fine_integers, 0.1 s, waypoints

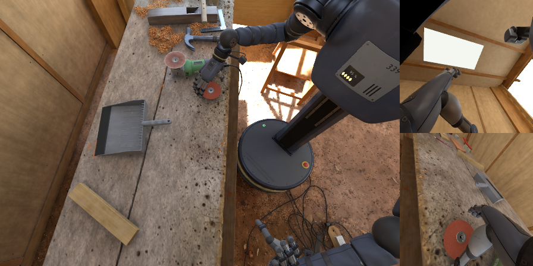R 288 -405 53, 0 8 -100, 100 -1 0, 96, tips 15 -20 119, 21 114 119, 4 114 121, -12 115 117, -29 112 97. L 551 110 254, -17 -96 21, -4 -21 -98, 96, tips 15 36 106, 21 -129 107, 4 -130 108, -13 -131 104, -30 -124 84. Camera 659 -17 793, -23 -31 -92, -77 63 -1
28797,-40516,5282,-21879,-21743,-879,9600,1523,-2022,11852,2117,11423,11948,410,11448,12097,-1225,11506,11704,-2858,11215,9661,55067,10968,25418,-1659,-18856,23350,9600,1502,3607,10597,2109,-12944,10663,380,-13027,10791,-1268,-13096,10443,-3040,-12428,8435

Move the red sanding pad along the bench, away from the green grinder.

28553,-40821,2082,-21861,-21598,-951,9600,1519,-2012,11848,2124,11418,11952,409,11443,12103,-1231,11500,11710,-2856,11241,9721,55119,10919,25461,-1620,-18938,23208,9600,1430,3661,10643,2105,-12947,10657,386,-13042,10774,-1263,-13079,10456,-3036,-12519,8299
